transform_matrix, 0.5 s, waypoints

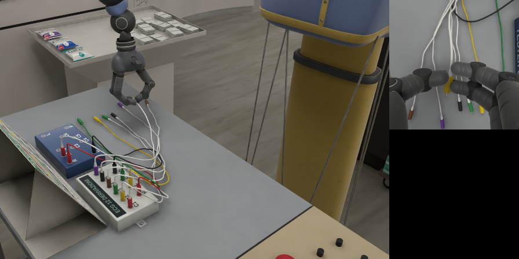R 545 -378 115, 6 18 -98, 95 -32 0, 1, tips 0 -19 160, 15 4 161, -15 4 161. Base. Camera 1382 607 836, -64 -55 -54, -67 75 3
matrix: 0.313 0.948 0.058 0.545 0.930 -0.319 0.183 -0.378 0.192 -0.003 -0.981 0.115; gripper: 0.001; thumb: 0.000 -0.019 0.160; index: 0.015 0.004 0.161; middle: -0.015 0.004 0.161
base: 0.000 0.000 0.000

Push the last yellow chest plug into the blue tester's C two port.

matrix: 0.425 0.819 0.385 0.709 0.598 -0.573 0.560 -0.403 0.680 -0.008 -0.734 0.156; gripper: 0.000; thumb: 0.000 -0.014 0.157; index: 0.015 0.000 0.159; middle: -0.015 0.000 0.159
base: 0.000 0.000 0.001
